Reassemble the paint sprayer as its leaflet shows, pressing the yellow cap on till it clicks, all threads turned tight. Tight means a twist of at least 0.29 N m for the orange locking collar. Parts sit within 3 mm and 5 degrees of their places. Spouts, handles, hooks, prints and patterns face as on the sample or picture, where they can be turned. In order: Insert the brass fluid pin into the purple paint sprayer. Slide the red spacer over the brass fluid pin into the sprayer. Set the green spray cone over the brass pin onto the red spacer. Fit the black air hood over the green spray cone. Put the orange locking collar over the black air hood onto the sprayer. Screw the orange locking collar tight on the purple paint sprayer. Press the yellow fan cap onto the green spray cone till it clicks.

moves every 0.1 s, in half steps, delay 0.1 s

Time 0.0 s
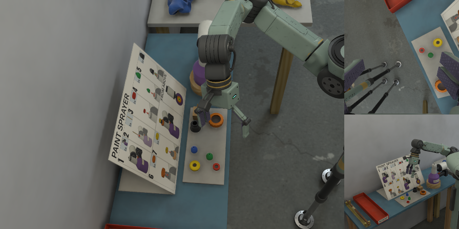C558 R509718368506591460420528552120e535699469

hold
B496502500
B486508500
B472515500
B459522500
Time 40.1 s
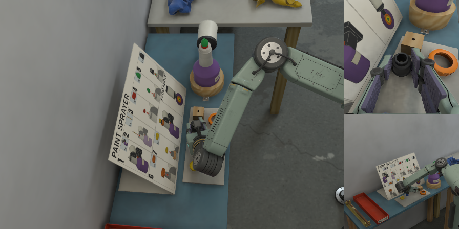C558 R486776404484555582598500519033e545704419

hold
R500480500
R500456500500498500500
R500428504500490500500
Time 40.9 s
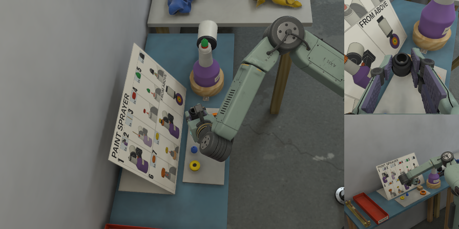C558 R486755407472555579594500533033e553690424

R512406544500470500500e579490581
R514408554502470500500e587502585
R514410560502470500500e591512583
R516420567500472500500e599520580
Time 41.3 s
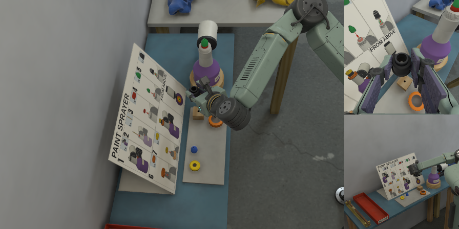C558 R489735416455555571584500554033e570686440

R519426573500472502500e603532576
R523430581500470502500e611544574
R523436585502470502500e614540562
R525444589500468500500
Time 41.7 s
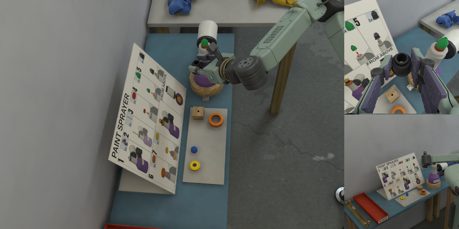C558 R493719432441555559571500570033e591692456

R525452587500470500500
R525464583500474500500
R521476575500480502500
R516494557500486502500
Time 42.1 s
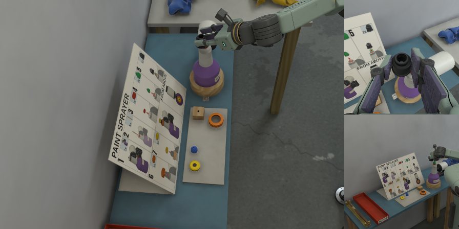C558 R499710450431555546556500583033e615700464

R512510542
R505522520
R502524506
R500516500
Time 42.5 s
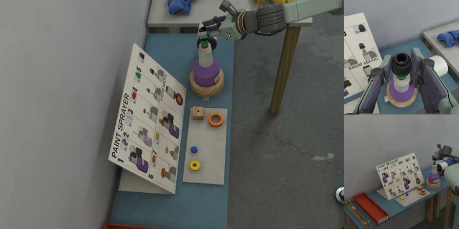C558 R501712457428554543552501586033e623706466

hold
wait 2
R500502500
R500506500
R500510498
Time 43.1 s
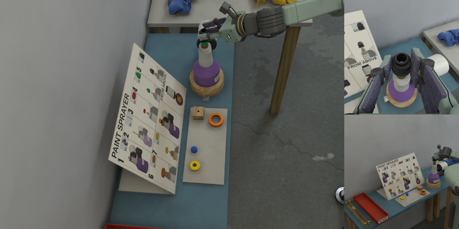C558 R501713457428554543552501585033e623707467

R500512498
R500510500
R500510502
R500510500
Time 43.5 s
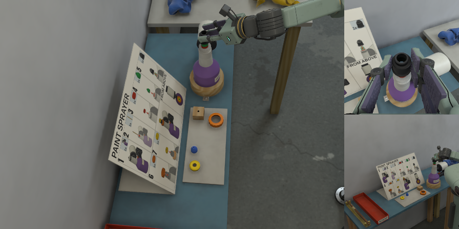C558 R501716456428554543552501585033e623708467

R500512500
R500512500
R500510500
R500510500
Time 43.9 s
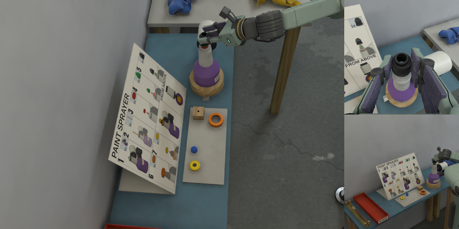C558 R501718457428554543552501585033e623709467

R500510500
R500512500
R500512500
R500510500
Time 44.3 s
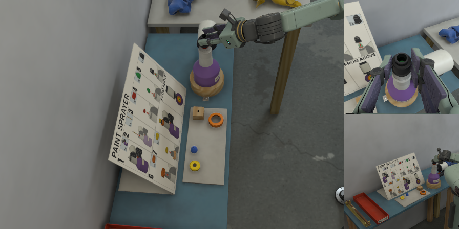C558 R501720457428554543552501585033e624710467

R502510500
R502510500
R500510500
R500508500
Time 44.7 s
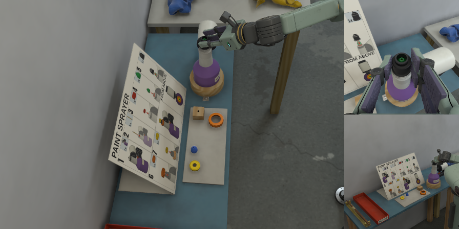C558 R501722457428554543552501585033e624712468

hold
hold
R500500500
hold
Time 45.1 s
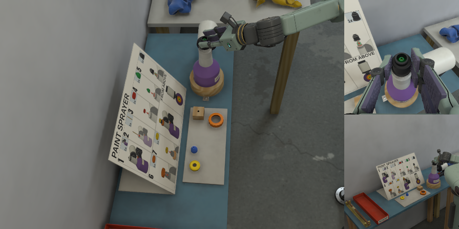C558 R501723457428554544552501585033e624712468

hold
hold
hold
hold
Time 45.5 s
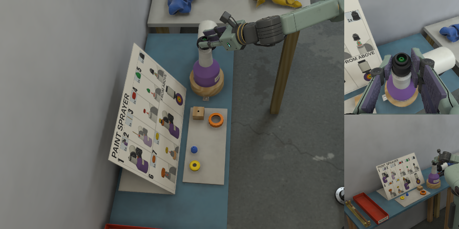C558 R501723457428554543552501585033e624712468

R498498500
R498496500
hold
hold
hold
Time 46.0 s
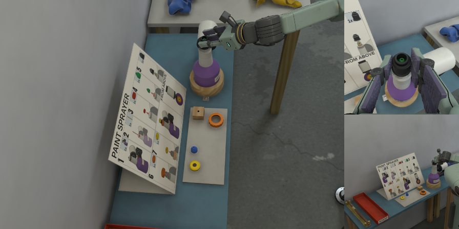C558 R501722457428555543552501585033e624711468

hold
R500502500
R500504500
R500508500
R500508500
hold
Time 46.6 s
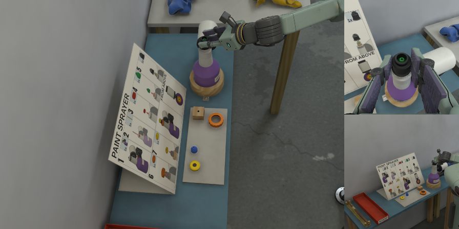C558 R501723457428554543552501585033e624712468

hold
R500502500500500498513
hold
R500500500
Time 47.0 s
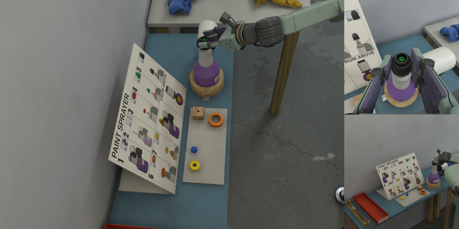C558 R501723457428555544552500585035e624712468

hold
hold
hold
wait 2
R500480500500500500522
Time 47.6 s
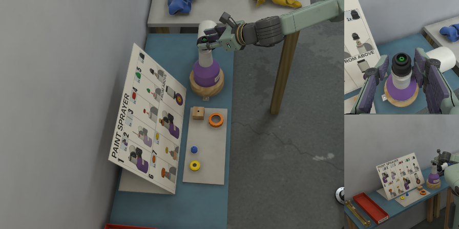C558 R501723457429555544552500585046e624712468

R500458500
R502440496500498498500
R502436488498496494500
R501452470496492488500
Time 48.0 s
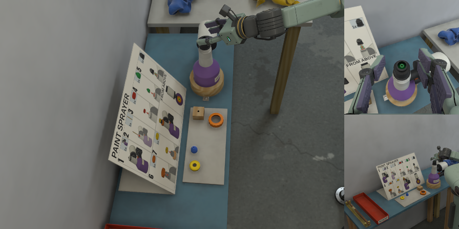C558 R501714456429556543551500586063e623708467

R502478450495490480500
R504510436493488474500
R505532428491486470500
R505550428491484468500
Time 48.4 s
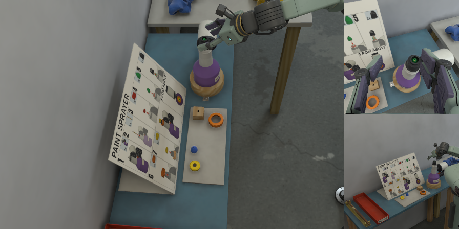C558 R501711445435567535544497590068e618700465

R505558432491484466500
R504562438491484466500
R504566440489482466500
R506570444489482466500
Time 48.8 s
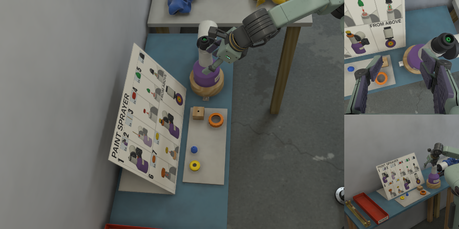C558 R502722433447581525534494594068e608698463

R506572450491484466500
R504572454491484466500
R504574456491484466500
R505580460491484466500
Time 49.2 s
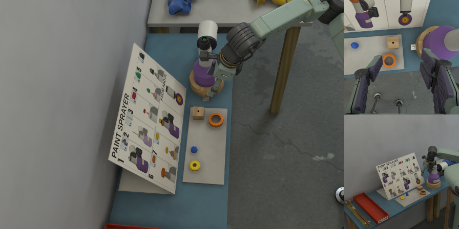C558 R504738421469594512519494598068e598700462

R505580466491484468500
R503582472489484468500
R503578480491484470500
R503576486493488476500
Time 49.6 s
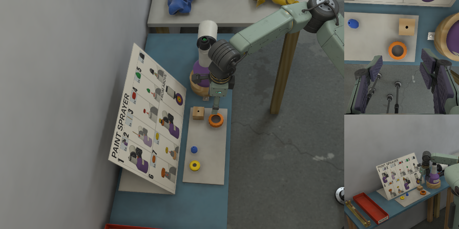C558 R504755414491600503507498600068e588706460

R502568492495492486500
R502550498
R500534498
R500516500
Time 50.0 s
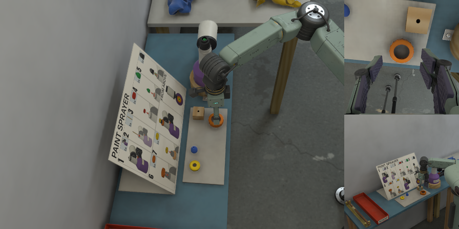C558 R505768413500600500501500600068e582713459

hold
hold
hold
R500514500e496516500
R498528500500500498500e498520502
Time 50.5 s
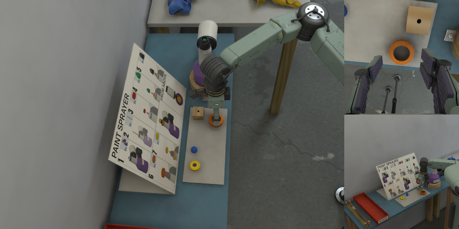C558 R505769413500600500502500600068e583714459

R498540500e498522502
R500540500
R500534498
R500524500
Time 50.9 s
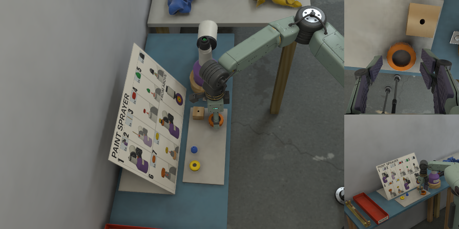C558 R505776413501600500501500600068e582718459

R500512500
hold
hold
R500500500500500500460
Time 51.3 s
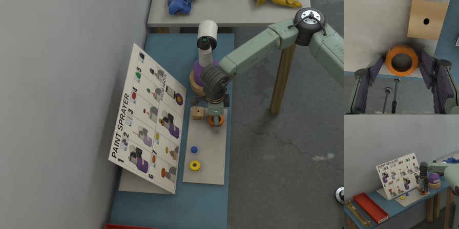C558 R505779413500600500501500600068e582720459

R500500500500500500460
R500500500500500500460
R500500500500500500460
R500500500500500500460
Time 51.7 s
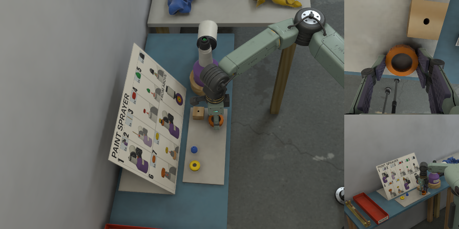C558 R505779413500600500501500600054e582720459

R500500500500500500490
R500500500500502500490
R500500500500502500490
hold
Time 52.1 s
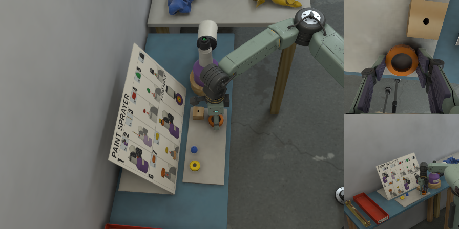C558 R505779413500600500502500600053e582720459

hold
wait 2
R500478500500498500500
R500454502500494500500
R500424504500486500500
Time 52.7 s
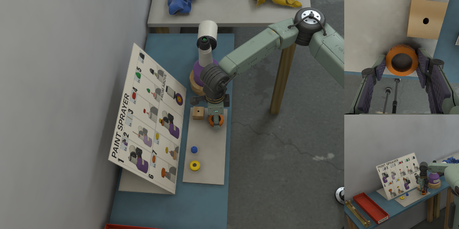C558 R505778413500600500502500600053e582719459

R498404504500476500500
R498394506500466500500
R498392512500462500500
R499390520500460500500e505432486
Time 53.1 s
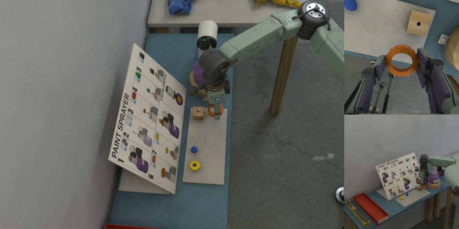C558 R504760414500600500486500599053e582711458

R497392524500462500500e507432484
R495396530500462500500e501444482
R493398540500460500500e497460484
R492404552502460498500
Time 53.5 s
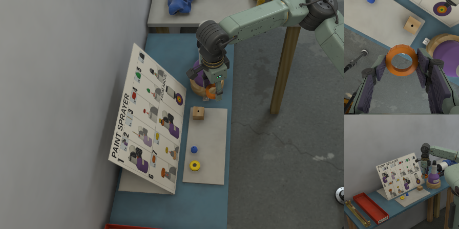C558 R504737419500600500459500591053e584698455

R492412562502462500500
R489420574500462500500
R487432587500460500500
R485454595502460500500
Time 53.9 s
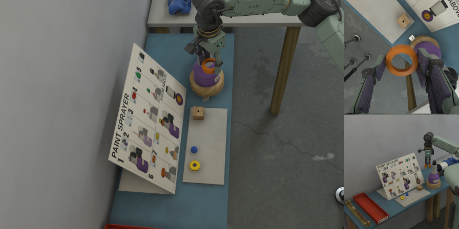C558 R502718431500600499435501576053e583692452

R488474601502462500500
R488496597502470500500
R489512580502478500500
R492530552502488500500
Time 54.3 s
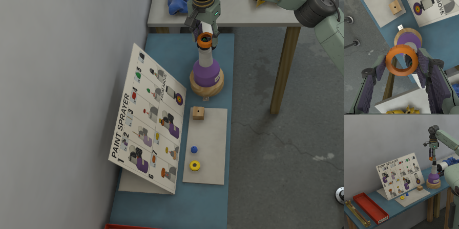C558 R500711451501600499418501557053e580690450

R495542528502494502500
R498542510
R500532502
R500518500
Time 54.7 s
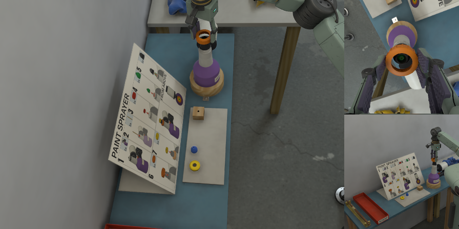C558 R499718458500600500414500551053e581694452

hold
hold
hold
R500500500
R500506500e504494500
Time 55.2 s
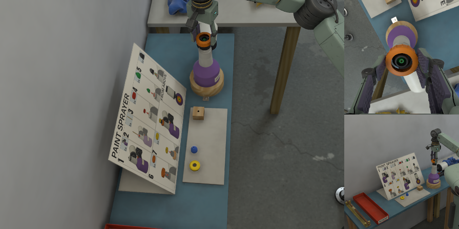C558 R499720458500600500414500552053e581695453

R500510500e508490500
R502510500e508492502
R502510500e506494502
R500510500
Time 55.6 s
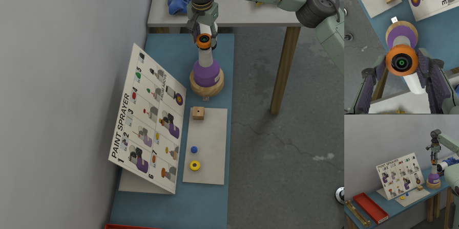C558 R499722458500600500414500551053e583694453

R500510500
R500510500
R500510502
R500510500
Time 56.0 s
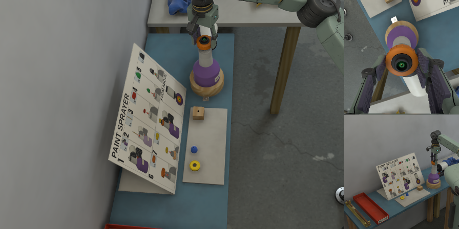C558 R499724458500600500414500552053e584694453

R500510500
R500510500
R500510500
R500510500
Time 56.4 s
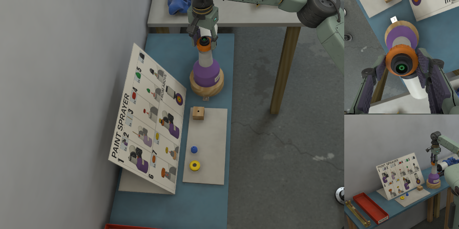C558 R499726458500600500414500552053e584695454

R500508500
hold
hold
R500506500
R500510500500508500500
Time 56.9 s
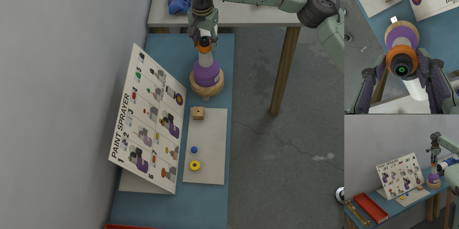C558 R499727458500600500414500552053e584696454

R500510500500542500500
R500510500500582500500
R500510500500604500500
R500510502500610500500
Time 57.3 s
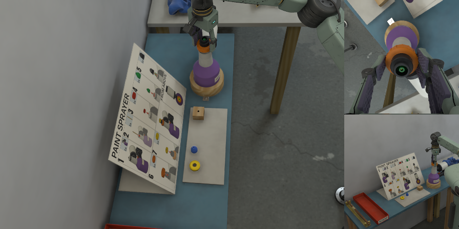C558 R499727458500600500432500573053e584695454

R500510502500608500500
R500510502500610500500
R500510502500612500500
R500510502502610500500
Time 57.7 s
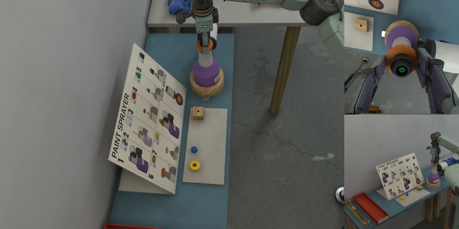C558 R499727458500600500503500600053e585692453

R500510502502608498500
R500510502500610500500
R500510502500610500500
R500510504500610498500
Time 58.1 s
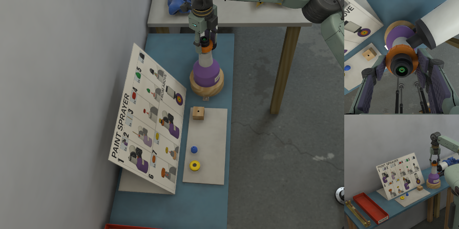C558 R499728458500600500572500570053e586689452

R502510504500610498500
R502510504500610498500
R502510504500610498500e500504502
R500510502500610498500e500512506
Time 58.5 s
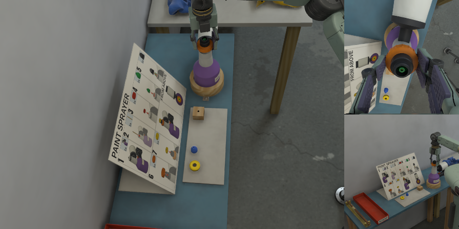C558 R499728458500600500600500499053e587685451

R500510502500608498500e502500500
R502510502500610498500
R502510502500610498500
R502510502500602498500
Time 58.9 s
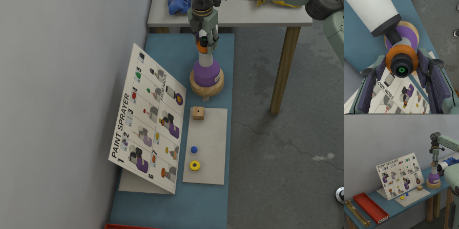C558 R498728458500600500571500430053e587685450

R502510502500566498500
R502510500500526498500
hold
hold
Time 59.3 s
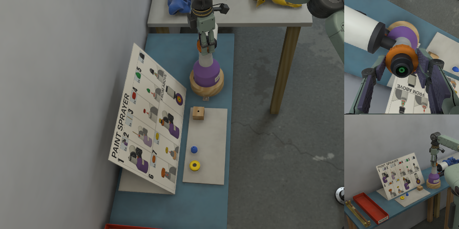C558 R498728458500600500530500405053e587682449

R502504500500502498510
R502500500500494498500
R502498500500456500500
R500496500500412500500
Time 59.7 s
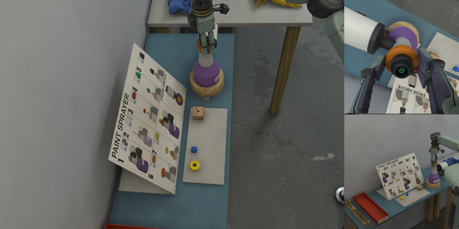C558 R499728458500600500531500405058e587682449

R500498500500390500500
R500500500500388500500
R500500500498388500500
R500500500500388498500
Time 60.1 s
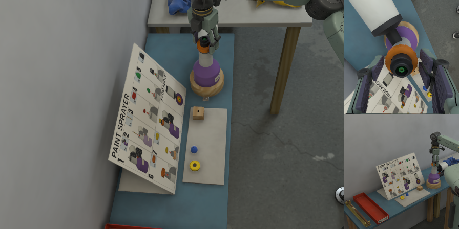C558 R499727458500600500580500439063e587685451

R500502500500386498500
R500500500500386500500
R500502502500384500500
R500500500500386500500
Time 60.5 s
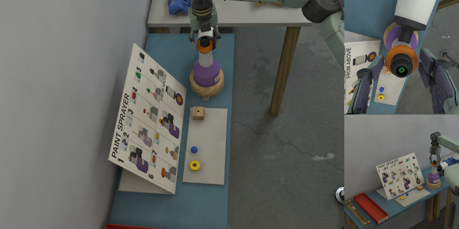C558 R499727458501600500597499526063e586689452

R500500500498386500500
R500500500498386500500
R500500500500388500500
R500502498500388500500
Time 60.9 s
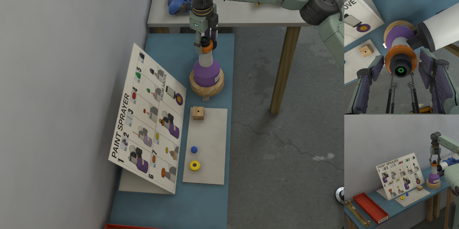C558 R499727458500600500547500588063e585692454

R500500500500388500500
R500500500500386500500
R500500500500386500500
R500500498500386500500
